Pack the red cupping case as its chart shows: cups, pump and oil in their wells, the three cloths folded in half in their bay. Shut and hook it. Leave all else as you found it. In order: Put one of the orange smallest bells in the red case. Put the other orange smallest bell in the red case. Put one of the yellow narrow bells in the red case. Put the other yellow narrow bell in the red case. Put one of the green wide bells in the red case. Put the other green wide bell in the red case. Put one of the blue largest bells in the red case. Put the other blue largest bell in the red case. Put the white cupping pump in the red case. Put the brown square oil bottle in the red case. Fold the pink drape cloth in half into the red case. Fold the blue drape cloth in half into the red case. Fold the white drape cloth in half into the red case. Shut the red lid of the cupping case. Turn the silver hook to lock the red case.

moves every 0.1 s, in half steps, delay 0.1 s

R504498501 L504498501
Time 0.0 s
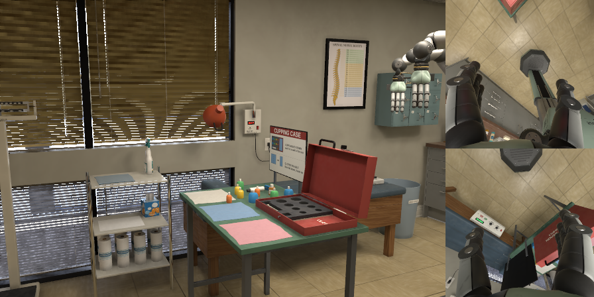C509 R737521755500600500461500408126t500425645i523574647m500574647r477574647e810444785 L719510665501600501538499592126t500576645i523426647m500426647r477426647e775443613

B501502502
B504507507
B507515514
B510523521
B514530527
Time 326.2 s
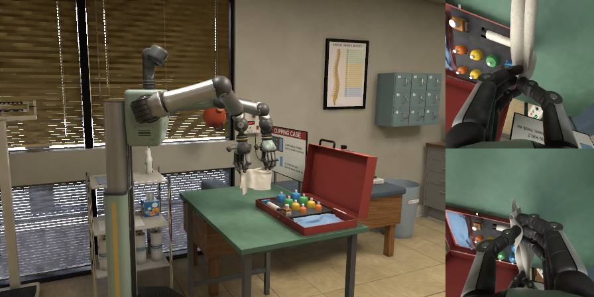C509 R529597713507599491442511581000t500494643i523505645m500511647r477505645e495491664 L565597739506599492442510581000t500506644i523497645m500490648r477498645e496508788

B523467467
B516477477
B509488487
B504497496
B507500498
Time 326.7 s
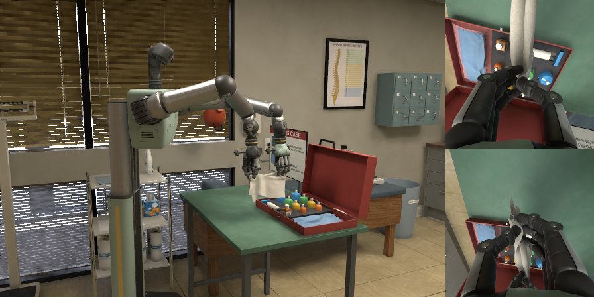C509 R537597687506599491450511586000t500494643i523504645m500511647r477505645e499491638 L575597709506600492450510586000t500506644i523497645m500490648r477498645e514508761

B514498497
R505504495500500502500 B522497494
B529495491
B535494489
R499498496 B539494488
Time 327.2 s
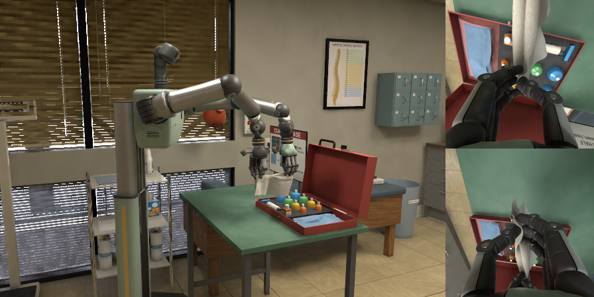C509 R547598683505599490451511587000t500494643i523504645m500511647r477505645e507492634 L586597704505599491452510587000t500506644i523497645m500490648r477498645e523509756

B543494487
B545493486
B547492485
B547493485
B547493486
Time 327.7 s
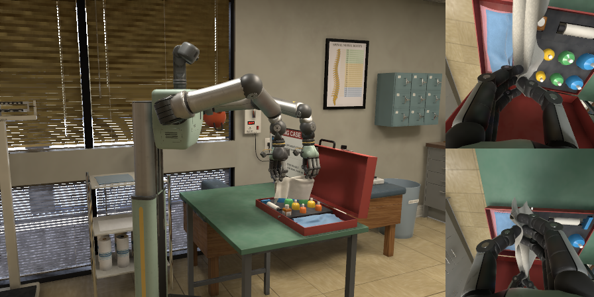C509 R572597667505599490457511589000t500494643i523504645m500511647r477505645e530491620 L612597686505599491457510590000t500506644i523497645m500490648r477498645e554509741

B546493486
B542493487
B538494488
B534495489
B529496491
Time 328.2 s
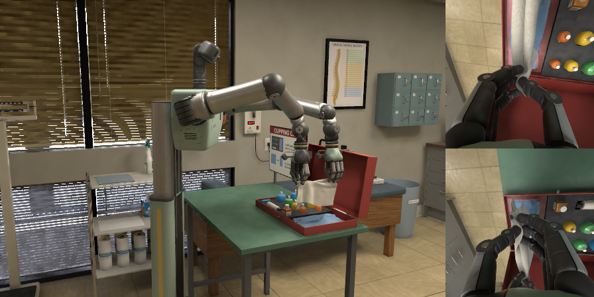C509 R592597653504599490461511591000t500494643i523504645m500511647r477505645e548491608 L633597670504599491462510592000t500506644i523497645m500490648r477498645e578508728

B523496493
B516497495
B508499497
hold
hold
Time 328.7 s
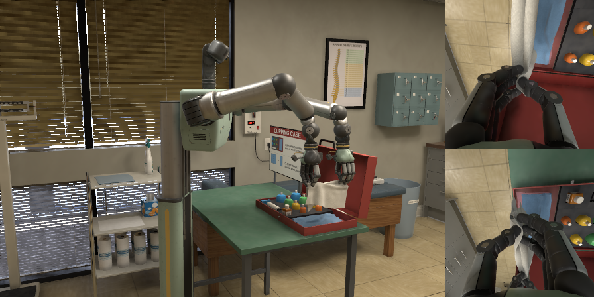C509 R599597648504599490463511592000t500494643i523504645m500511647r477505645e553491604 L639597664504599491463510592000t500506644i523497645m500490648r477498645e586508724

hold
hold
hold
hold
hold
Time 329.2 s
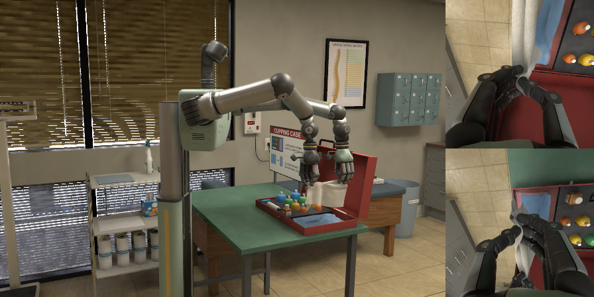C509 R598597648504599490462511592000t500494643i523504645m500511647r477505645e553491604 L639597665504599491463510592000t500506644i523497645m500490648r477498645e585509723

hold
hold
hold
hold
hold
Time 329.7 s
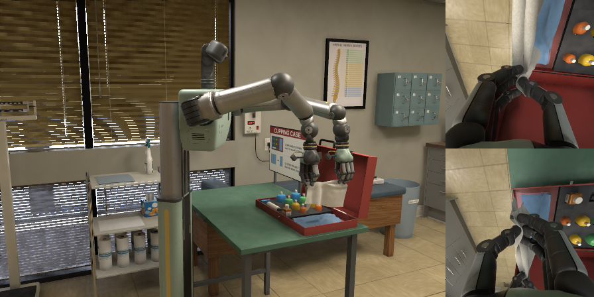C509 R598597649504599490463511592000t500494643i523504645m500511647r477505645e553491604 L639597665504599490463510592000t500506644i523497645m500490648r477498645e585508724

hold
hold
hold
hold
hold
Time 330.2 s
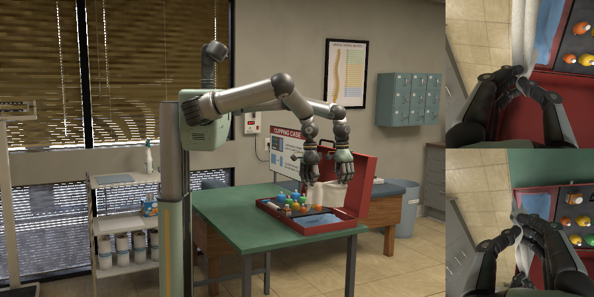C509 R598597649504599490462511592000t500494643i523504645m500511647r477505645e553491604 L639597665504599490463510592000t500506644i523497645m500490648r477498645e585508724

hold
hold
hold
hold
hold
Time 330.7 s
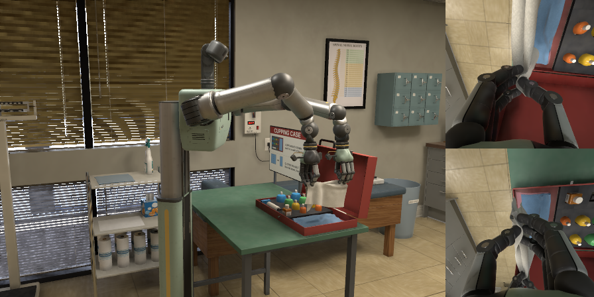C509 R598597648504599490463511592000t500494643i523504645m500511647r477505645e553491604 L639597665504599490463510592000t500506644i523497645m500490648r477498645e585508724

hold
hold
hold
hold
hold
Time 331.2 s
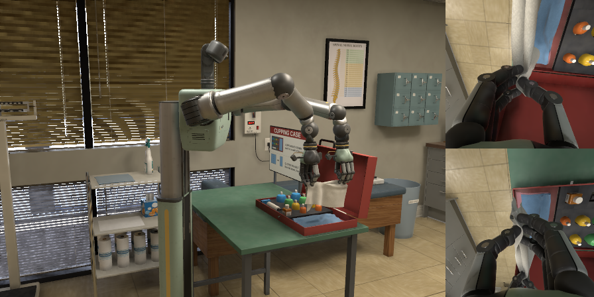C509 R598597648504599490463511592000t500494643i523504645m500511647r477505645e553491604 L639597665504599490463510592000t500506644i523497645m500490648r477498645e585508724

hold
R499500496498500498500 L497500497498500498500
R502504491496500499500 L500504492496500499500
R505510485493500497500 L505510487493500497500
R507514476489500494500 L508514478489500494500
R510518471486500493500 L510518471484498493500
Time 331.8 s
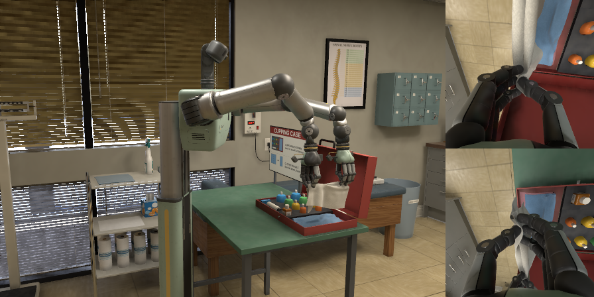C509 R600599645506599484463517591000t500494643i523504645m500511647r477505645e554492606 L641599661507599485463516592000t500506644i523497645m500490648r477498645e586511724

R514520468484500493500 L512520469482498494500
R513522466482500494500 L512522469482500494500
R513522464482500492500 L512522469482500494500
R512522469484498491500 L512522471484500491500
R511524473484500493500 L509526476484500491500
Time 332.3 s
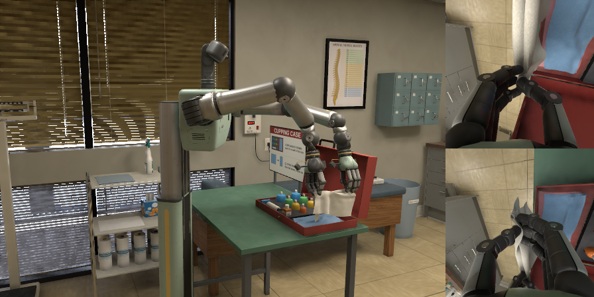C509 R604605636512595471464532588000t500494643i523504645m500511647r477505645e556495610 L645605653512595471464531588000t500506644i523497645m500490648r477498645e586516727

R506528480489500494500 L504530481487500495500m500510496
R503534487493500497500 L503532487
R502534491495500497500 L500534492496500499500r500501500
R497538495495500497500 L497536495495500497500
R496534499 L496534501495500497500
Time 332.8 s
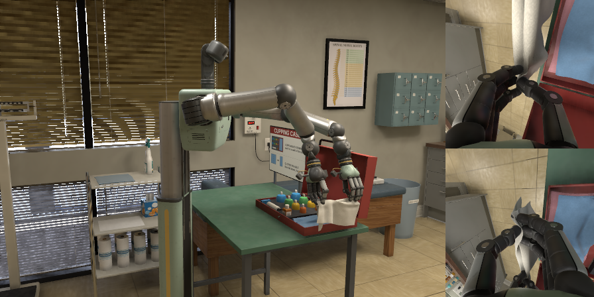C509 R606615632516591462465541584000t500494643i523504645m500511647r477505645e558503615 L647615649515592463465540585000t500506644i523497645m500489648r477499645e586526728

R495534505496500499500 L495532507496500499500
R493530514e505526523 L493530514
R490528519500500500500e503520522 L488528521
R487524523502500500500e503528512 L485524526e502510518
R486522528e503540505 L486522528502500500500e499508516
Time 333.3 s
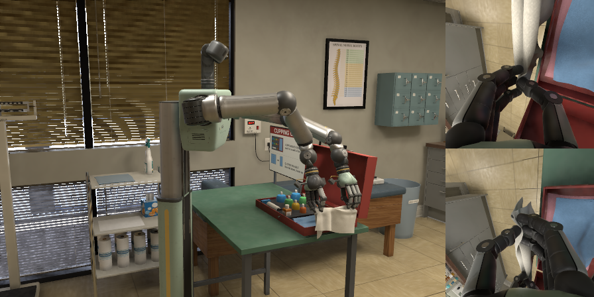C509 R604624636516591461465542584000t500494643i523504645m500511647r477505645e559510620 L645624653516591461465542584000t500506644i523497645m500489648r477499645e586531733

R486520528502500500500 L487518527
R486522528 L484522528502500502500
R486518530504500501500 L484516530502500502500
R486514530 L484514530504500501500
R486512528505500503500 L486512530507500503500
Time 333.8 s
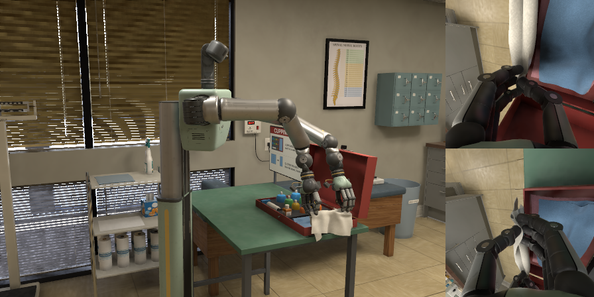C509 R601630644515592463465540585000t500494643i523504645m500511647r477505645e560516623 L642630661515592464465539585000t500506644i523497645m500489648r477499645e586532740

R485512526507500503500 L485512526507500503500
R485512526506500501500 L487510527507500503500
R485512526506500501500 L486510528505500503500
R486512528507500503500 L486510528505500503500
R486510528507500503500 L486512528507500503500
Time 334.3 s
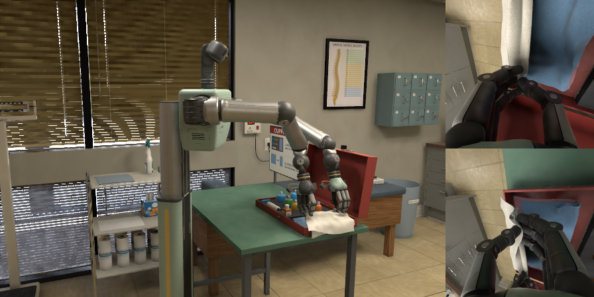C509 R598633651513594468465535587000t500494643i523504645m500511647r477505645e560518625 L639633668513594468464534587000t500506644i523497645m500489648r477499645e585533743

R487508525507500503500 L487508525507500503500
R487508523509500504500 L487508525507500503500
R487508523509500504500 L485508526507500503500
R487508523509500504500 L485506526507500503500
R487506523509500504500e498522490 L489504523507500503500
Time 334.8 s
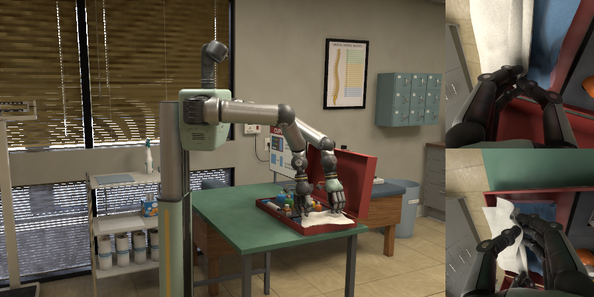C509 R595636658510596475463527589000t500494643i523504645m500511647r477505645e559521625 L635636675511596474463528589000t500506644i523497645m500489648r477499645e585533746

R490504519509500502500e499524486 L490504519506500501500e501494496
R492504512506500501500 L490504512504500501500
R493502508 L493500508
R495498503502500500500
hold
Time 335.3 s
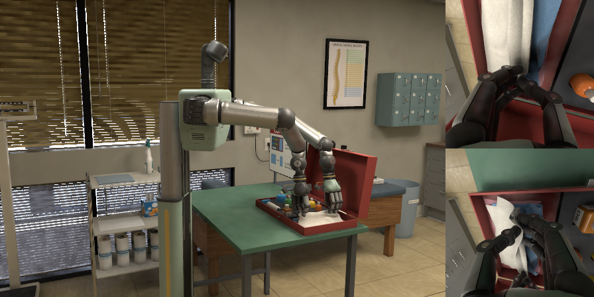C509 R593637663508598480463521590000t500494643i523504645m500511647r477505645e559524623 L634637680509597477463525589000t500506644i523497645m500489648r477499645e585532747

hold
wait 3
R497498497 L498498498
L497498497
hold
hold
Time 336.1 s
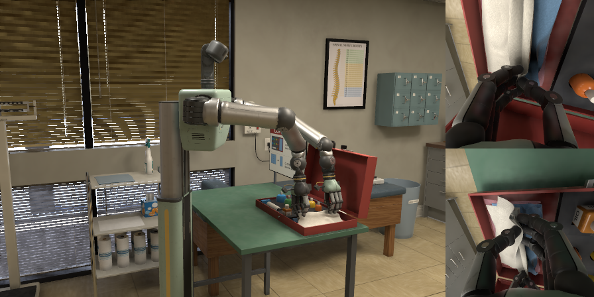C509 R593637663508598481463521590000t500494643i523504645m500511647r477505645e559524623 L634637679509597477463524589000t500506644i523497645m500489648r477499645e585532747

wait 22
R496500499 L496498501502500500500
R496502501500500502500 L497500503
R495506503502500502500 L497504503502500500500
R495508505504500501500 L495508507504500501500
R495510505504500501500 L493508508
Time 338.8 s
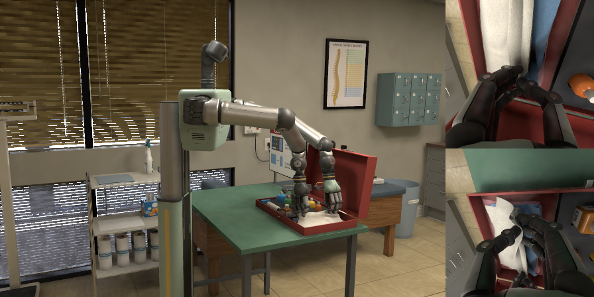C509 R593638663507598482463520591000t500494643i523504645m500511647r477505645e559525623 L633638680509597479463523590000t500506644i523497645m500489648r477499645e585532746

R495512505504500501500 L495510507504500501500
R495512505507500503500 L495510507507500503500
R495512503509500502500 L495510505509500502500
R496510501507500503500 L497508503509500502500
R496508501507500503500 L496508501507500503500
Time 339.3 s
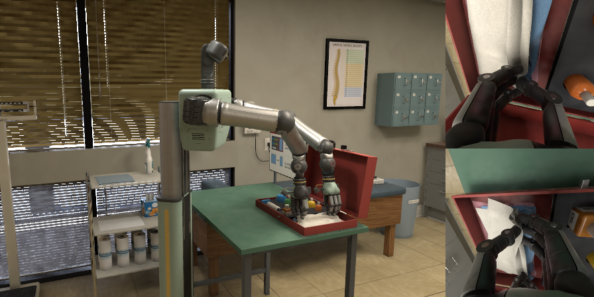C509 R592642665505599487462514592000t500494643i523504645m500511647r477505645e559528621 L633642682507599484462517591000t500506644i523497645m500489648r477499645e585534742

R496506501 L497504503504500501500
R496502499502500502500 L496502501504500501500
hold
R498498498502500500500
hold
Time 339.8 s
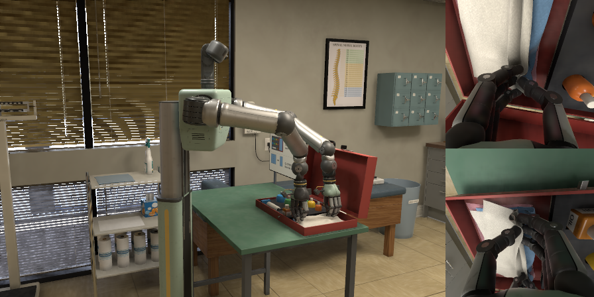C509 R592643665504599490462510592000t500494643i523504645m500511647r477505645e559529620 L633643683506599488462513592000t500506644i523497645m500489648r477499645e585534740

hold
R498498500502500502500t500504498i500501500m500493498r500499500 L498498500502500502500t500495497i500501500m500508497r500498500
R498498500507500503500t500496500i500507501m500500499r500506501 L498498500505500503500t500504499i500492501m500500498r500490501
R498498498509500504500t500487502i500514502m500507500r500513502 L498498498509502502500t500514501i500484502m500492499r500484502
R497498497509500504500t500484502i500515502m500510500r500515502 L496498501509502504500t500517501i500483501m500488499r500483501
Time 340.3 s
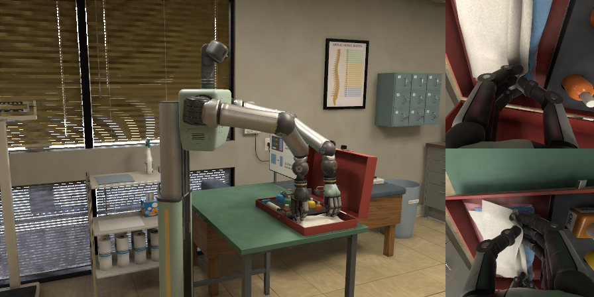C509 R592643666503600493462508592000t500493643i523506645m500511647r477506645e558529618 L633643683504599489462511592000t500507643i523496645m500490647r477497645e585534738

R498496498509500502500r500511501 L496498499509500504500t500515502i500487501r500486501
R496496501509500502500 L496498501507500503500t500508501
L496496499504500501500
Li500499500
hold
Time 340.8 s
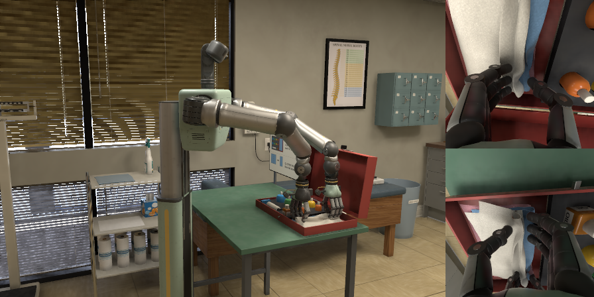C509 R592643666500600500462500592026t500478645i523521647m500521647r477521647e558529614 L632643683501600496462504592027t500523645i523478647m500478646r477478646e585534731

L498498500
L498498500
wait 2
L496496501502500502500
R498496500 L497496503507500503500
R498492498 L495496503511500504500
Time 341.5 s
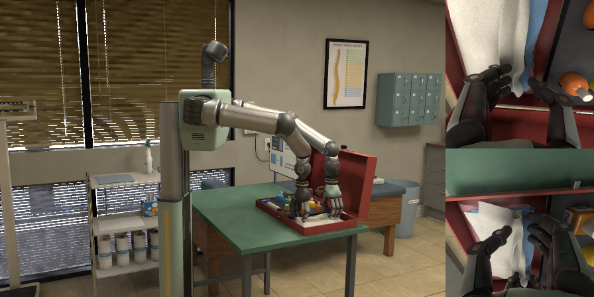C509 R592643666500600500462500592026t500477645i523521647m500521647r477521647e558529614 L632643683500600498462502592028t500523645i523478647m500478646r477478646e585534730

R498488498 L493494508515500505500
R497486497 L493492508520500508500
R497484497 L493488508523500509500
R499486496500498498500 L491482506515500505500
R499486496498498498500 L490476510509500502500
